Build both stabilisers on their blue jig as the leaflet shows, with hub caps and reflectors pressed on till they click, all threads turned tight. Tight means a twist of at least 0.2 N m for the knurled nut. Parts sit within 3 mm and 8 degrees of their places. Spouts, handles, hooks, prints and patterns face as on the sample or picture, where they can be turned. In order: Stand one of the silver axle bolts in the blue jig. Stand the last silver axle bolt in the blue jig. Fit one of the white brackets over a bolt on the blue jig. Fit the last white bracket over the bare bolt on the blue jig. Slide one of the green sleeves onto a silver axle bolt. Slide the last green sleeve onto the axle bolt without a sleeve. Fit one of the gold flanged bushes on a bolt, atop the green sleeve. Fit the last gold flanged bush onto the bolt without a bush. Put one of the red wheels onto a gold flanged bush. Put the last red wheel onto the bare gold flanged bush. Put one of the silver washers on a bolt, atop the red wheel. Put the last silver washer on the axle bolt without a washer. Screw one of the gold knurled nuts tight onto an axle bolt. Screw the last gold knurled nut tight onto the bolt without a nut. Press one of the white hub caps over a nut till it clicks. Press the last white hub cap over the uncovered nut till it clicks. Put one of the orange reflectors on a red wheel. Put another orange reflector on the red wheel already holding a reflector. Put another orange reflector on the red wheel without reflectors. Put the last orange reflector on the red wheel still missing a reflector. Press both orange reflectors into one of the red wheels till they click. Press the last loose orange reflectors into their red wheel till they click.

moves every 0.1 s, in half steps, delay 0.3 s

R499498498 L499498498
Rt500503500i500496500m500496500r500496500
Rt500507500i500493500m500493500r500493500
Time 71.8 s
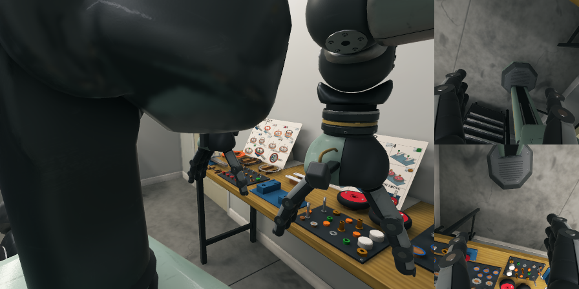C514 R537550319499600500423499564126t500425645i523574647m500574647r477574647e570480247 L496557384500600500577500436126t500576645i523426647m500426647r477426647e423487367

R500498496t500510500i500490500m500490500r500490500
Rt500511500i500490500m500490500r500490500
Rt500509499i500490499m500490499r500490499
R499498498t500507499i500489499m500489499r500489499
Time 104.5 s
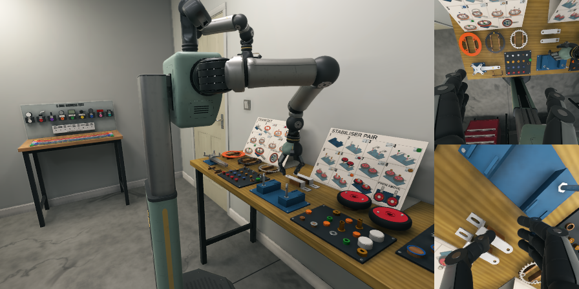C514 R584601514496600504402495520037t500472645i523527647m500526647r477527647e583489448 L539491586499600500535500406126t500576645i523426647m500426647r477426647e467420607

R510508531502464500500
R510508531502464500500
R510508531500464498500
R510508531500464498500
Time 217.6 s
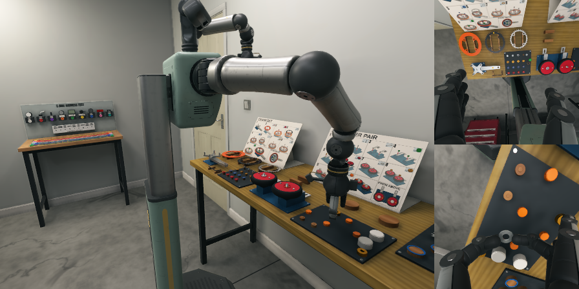C514 R591604422500600499551500586016t500482629i523591638m500515630r477585641e548494376 L539490586499600500535501406126t500576645i523426647m500426647r477426647e467421607

R456488589
R456486589
R456488587
R456486589
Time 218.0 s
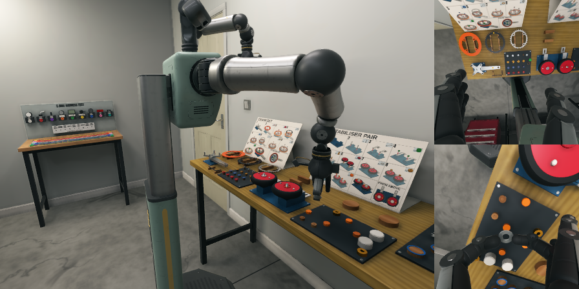C514 R584598439500600499551501586016t500482629i523591638m500515630r477582643e554493381 L539491586499600500535501406126t500576645i523426647m500426647r477426647e467420607

R458488585e555496571
R461488580
R469494565
R480504541
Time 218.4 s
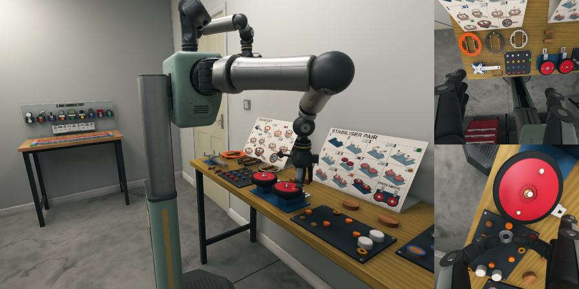C514 R576595456501600499551501586016t500482629i523591638m500515630r477582643e565493393 L539490586499600500535500406126t500576645i523426647m500426647r477426647e467420607

R488508518
R495504505
hold
R498498500
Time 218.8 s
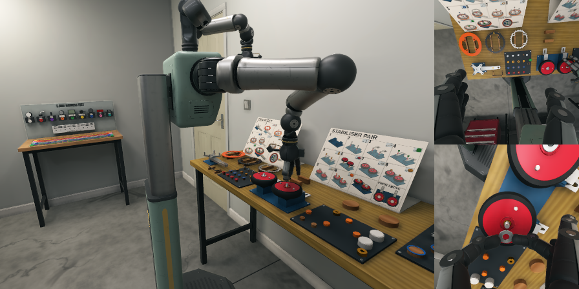C514 R569594473500600499551501586016t500482629i523591638m500515630r477582643e574493406 L539491587499600500535500406126t500576645i523426647m500426647r477426647e467420607

hold
hold
R498510500
R500520498498500498500
